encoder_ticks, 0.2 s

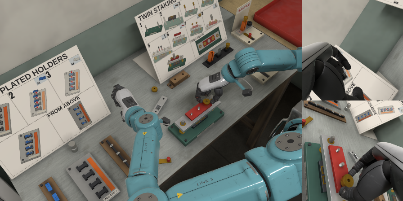R joints 45 12 -62 107 27 -78 26, 414 54 111, 0 0 -100, 70 71 0, 16, tips 15 25 124, 15 67 125, 7 44 73. L joints 62 69 -82 111 -6 -38 77, 565 330 173, 54 10 -84, -83 24 -50, 27, tips 16 -18 106, 16 -76 108, 6 -43 74. Torso joints 349. Base. Camera 29 614 1006, 46 -37 -81, -64 -77 -2
2557,2189,1337,3269,2351,1160,2345,16,15,25,124,15,67,125,7,44,73,2759,2837,1112,3311,1975,1620,2927,27,16,-18,106,16,-76,108,6,-43,74,349,0,0,2048

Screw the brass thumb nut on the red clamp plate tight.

2557,2188,1338,3269,2351,1159,2346,14,2,27,124,27,65,125,7,44,73,2759,2837,1112,3311,1975,1619,2927,27,16,-18,107,16,-77,108,6,-43,75,349,0,0,2048
